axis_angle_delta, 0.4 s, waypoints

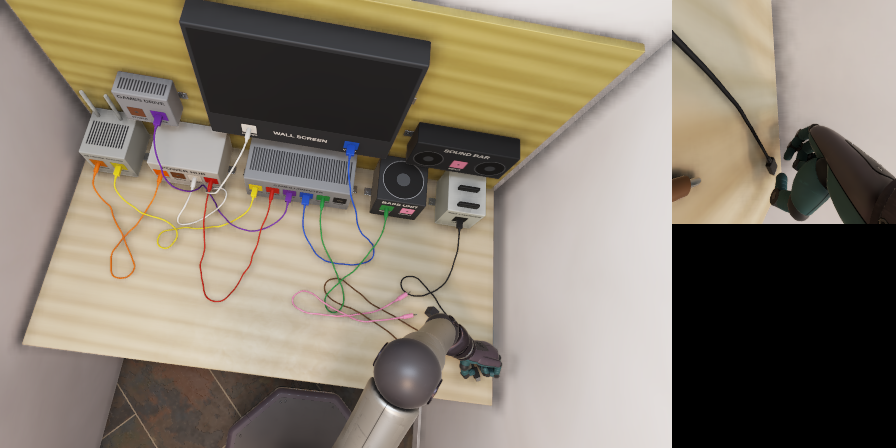R 358 -396 21, -63 -27 -73, 39 -92 0, 10, tips 18 29 106, 18 65 108, 6 44 74, -10 40 66, -21 39 59. Base. Camera 313 88 1158, 33 -7 -94, 11 -99 11

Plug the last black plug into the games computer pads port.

position: 0.1 0.0 -1.9; rotation: -0.38 0.92 0.00 4.1; thumb: 0.1 0.0 0.0; middle: 0.0 0.0 0.0; ring: 0.0 0.0 0.0; little: 0.0 0.0 0.0
base: 0.0 0.1 0.0
